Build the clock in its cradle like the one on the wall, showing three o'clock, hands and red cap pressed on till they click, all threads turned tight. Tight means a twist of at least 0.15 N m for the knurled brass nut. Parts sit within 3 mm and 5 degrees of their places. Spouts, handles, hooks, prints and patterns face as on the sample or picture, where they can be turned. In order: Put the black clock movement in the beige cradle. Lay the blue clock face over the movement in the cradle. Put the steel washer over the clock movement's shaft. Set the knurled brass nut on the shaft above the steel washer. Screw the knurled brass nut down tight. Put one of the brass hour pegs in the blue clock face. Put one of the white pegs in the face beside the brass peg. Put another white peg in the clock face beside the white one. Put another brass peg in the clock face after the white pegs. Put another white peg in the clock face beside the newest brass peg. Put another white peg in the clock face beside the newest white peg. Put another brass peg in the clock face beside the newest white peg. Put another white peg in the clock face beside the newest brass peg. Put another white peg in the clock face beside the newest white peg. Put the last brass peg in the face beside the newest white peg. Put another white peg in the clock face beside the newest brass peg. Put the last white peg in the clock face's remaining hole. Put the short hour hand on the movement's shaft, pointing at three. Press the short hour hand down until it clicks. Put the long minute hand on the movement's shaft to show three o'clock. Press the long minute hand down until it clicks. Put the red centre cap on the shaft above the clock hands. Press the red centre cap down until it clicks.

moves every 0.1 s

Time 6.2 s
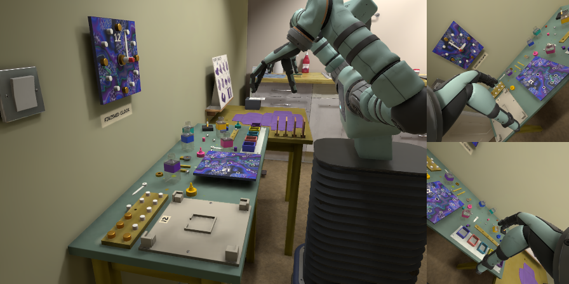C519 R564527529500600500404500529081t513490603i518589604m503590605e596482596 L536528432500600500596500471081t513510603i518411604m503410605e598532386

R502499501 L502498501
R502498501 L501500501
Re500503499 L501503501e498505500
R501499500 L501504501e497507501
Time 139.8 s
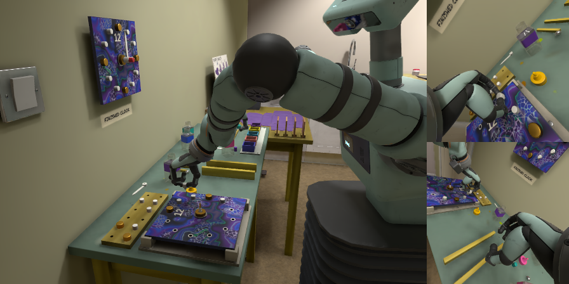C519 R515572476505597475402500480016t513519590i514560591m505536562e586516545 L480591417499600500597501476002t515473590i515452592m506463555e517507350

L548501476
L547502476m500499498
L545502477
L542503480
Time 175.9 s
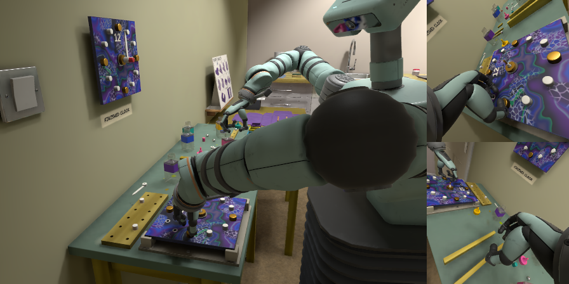C519 R515572476505597475402500480016t513519590i514560591m505536562e586516545 L481598382500600500552500415009t515476590i514444591m505463561e531520309

L490491504501503500500
L477496509500507501500t499500500m500500501
L463500513500509501500t499499499
L454503516500510500500
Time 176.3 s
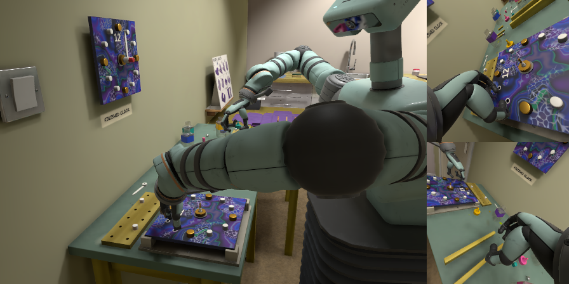C519 R516571475505597475402500480016t513519590i514560591m505536562e586516545 L471596386500600500544500410011t515477591i514445591m505464562e525525314

L453505516500511500500e473530536
L457509515500511501500e477529539
L464514513501509502500
L479516508501505501500
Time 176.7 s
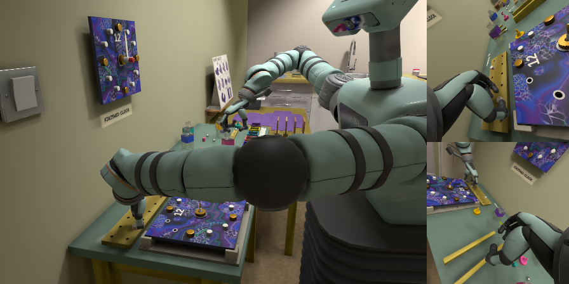C519 R515572476505597475402500480016t513519590i514560591m505536562e586516545 L452601393501600500529500404010t515477591i514445591m505464562e515538330

L494515502
L500509499
hold
hold
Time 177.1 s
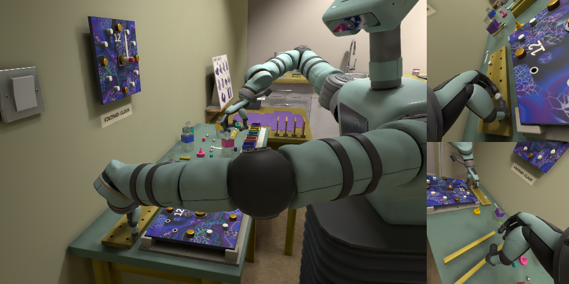C519 R515571475505597475402500480016t513519590i514560591m505536562e586516545 L450605393500600501528500404010t515477591i514445591m505464562e514543333

hold
hold
Lt500495499i501505500
L501498499
Lt500496500
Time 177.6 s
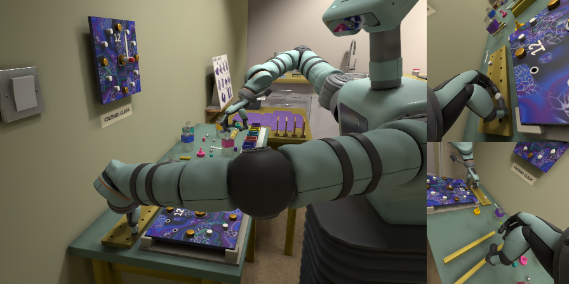C519 R515572476505597475402500480016t513519590i514560591m505536562e586516545 L450605393500600500528500404005t515473590i515449592m505463562e514542333

Lt500498500i500505500
Lt500502500i500501500
L501497500t500500499i500503499
L502493500t501496497i501505496m500500497
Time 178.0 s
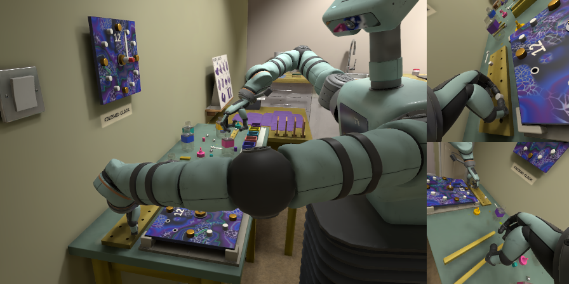C519 R515572476505597475402500480016t513519590i514560591m505536562e586516545 L450605393500600500528500404004t514474590i515450592m505463562e514542333

L504487498t501493497i501507496
L514482494
L526480491t500492497i501507497m500500497
L535482487
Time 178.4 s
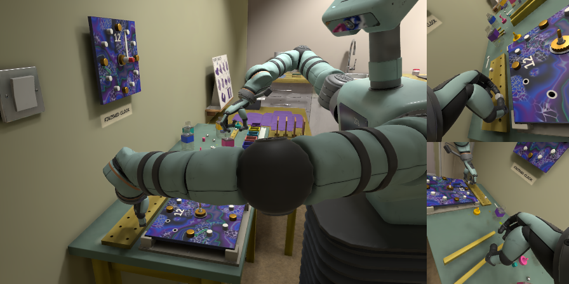C519 R515572476505597475402500480016t513519590i514560591m505536562e586516545 L457598391500600500528500404003t515473590i515451591m505463558e517537326

L540486485i501508497m500500497
L541489485t501492497m500500497
L537491487
L525498491
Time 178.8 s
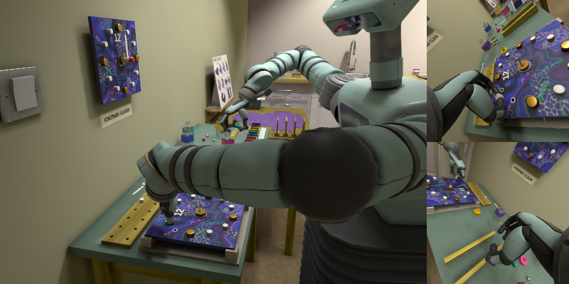C519 R515571475505597475402500480016t513519590i514560591m505536562e586516545 L473594385499600501529501404003t515472590i515451592m505463555e526529312

L513504495t501492496m500500498
L505504499
hold
L501499500
